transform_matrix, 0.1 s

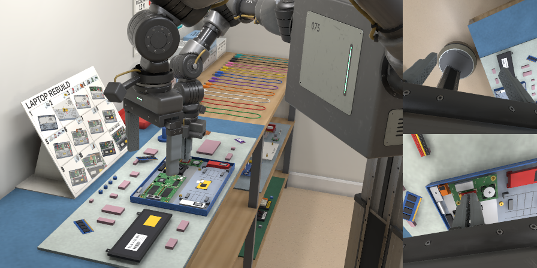R 253 -562 45, 1 0 -100, -82 57 0, 4. L 531 123 371, 0 0 -100, 34 -94 0, 110. Base. Camera 742 981 766, -31 -88 -37, -95 31 4
right matrix: -0.569 -0.823 0.006 0.253 -0.823 0.569 0.002 -0.562 -0.005 -0.004 -1.000 0.045; gripper: 0.004
left matrix: 0.940 0.342 -0.002 0.531 0.342 -0.940 0.004 0.123 0.000 -0.005 -1.000 0.371; gripper: 0.110
base: 0.000 0.000 0.000

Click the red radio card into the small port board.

right matrix: -0.569 -0.822 0.008 0.253 -0.822 0.569 0.002 -0.562 -0.006 -0.005 -1.000 0.043; gripper: 0.007
left matrix: 0.940 0.342 -0.002 0.531 0.342 -0.940 0.004 0.123 0.000 -0.004 -1.000 0.371
